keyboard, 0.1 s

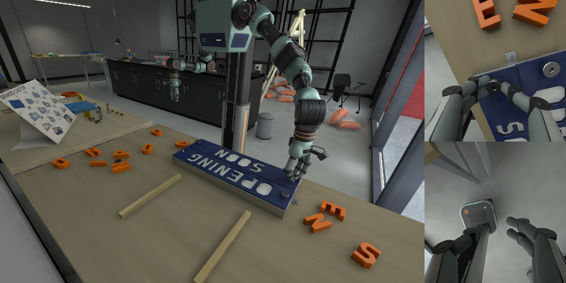R -255 373 1353, 0 100 0, -48 0 88, 38, tips 0 -28 145, 12 27 146, -12 27 146. L 297 406 536, 4 100 3, -84 5 -55, 17, tips 0 18 145, 12 -16 146, -12 -18 146. Base. Camera 479, 1 46 89, 100 -3 0

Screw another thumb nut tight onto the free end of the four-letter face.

L> d1 x15
